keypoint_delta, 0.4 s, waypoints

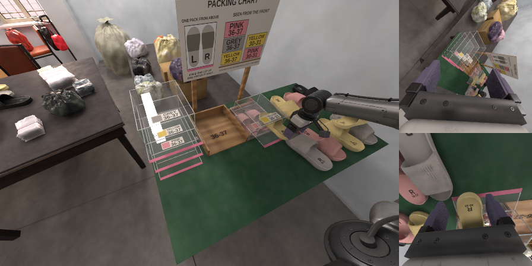R 450 518 414, 2 100 -4, -90 0 -44, 76. L -339 5 105, -6 76 64, 45 -56 70, 94. Base. Head -36 52. Camera 659, 0 79 62, 100 0 0

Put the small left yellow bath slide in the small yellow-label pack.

R550485547526494480553481414 L500500500500500500500500500 B500500500 E500501
